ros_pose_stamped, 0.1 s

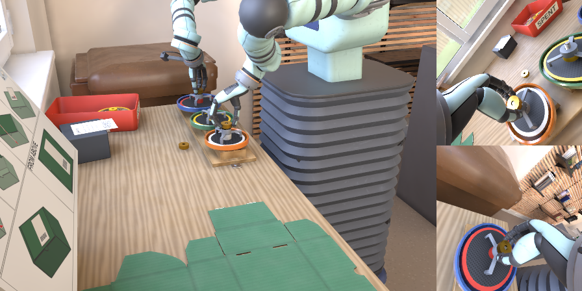R 339 -219 90, 0 0 -100, -64 -77 0, 25, tips 13 21 105, 20 58 106, 6 58 106. L 346 90 89, 0 0 -100, -100 9 0, 26, tips 12 -17 105, 20 -56 106, 5 -55 105. Base. Camera 671 1127 529, -25 -87 -42, -96 29 -2
right_pose: {position: {x: 0.3393, y: -0.2194, z: 0.0898}, orientation: {x: 0.941, y: -0.337, z: -0.002, w: 0.000}}
right_gripper: {position: 0.0246}
right_thumb: {thumb_x: 0.0131, thumb_y: 0.0206, thumb_z: 0.1049}
right_index: {index_x: 0.0201, index_y: 0.0576, index_z: 0.1059}
right_middle: {middle_x: 0.0055, middle_y: 0.0580, middle_z: 0.1058}
left_pose: {position: {x: 0.3456, y: 0.0899, z: 0.0891}, orientation: {x: 0.673, y: -0.740, z: 0.001, w: 0.001}}
left_gripper: {position: 0.0259}
left_thumb: {thumb_x: 0.0118, thumb_y: -0.0171, thumb_z: 0.1049}
left_index: {index_x: 0.0204, index_y: -0.0558, index_z: 0.1060}
left_middle: {middle_x: 0.0053, middle_y: -0.0555, middle_z: 0.1055}
base: {forward: 0.0000, left: 0.0000, turn_left: 0.000}

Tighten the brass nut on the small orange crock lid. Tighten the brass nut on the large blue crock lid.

right_pose: {position: {x: 0.3394, y: -0.2192, z: 0.0899}, orientation: {x: 0.941, y: -0.339, z: -0.002, w: 0.000}}
right_gripper: {position: 0.0074}
right_thumb: {thumb_x: 0.0150, thumb_y: 0.0430, thumb_z: 0.0971}
right_index: {index_x: 0.0190, index_y: 0.0457, index_z: 0.1020}
right_middle: {middle_x: 0.0045, middle_y: 0.0481, middle_z: 0.1019}
left_pose: {position: {x: 0.3453, y: 0.0895, z: 0.0891}, orientation: {x: 0.672, y: -0.741, z: 0.001, w: 0.000}}
left_gripper: {position: 0.0088}
left_thumb: {thumb_x: 0.0138, thumb_y: -0.0354, thumb_z: 0.1004}
left_index: {index_x: 0.0193, index_y: -0.0478, index_z: 0.1035}
left_middle: {middle_x: 0.0053, middle_y: -0.0511, middle_z: 0.1029}
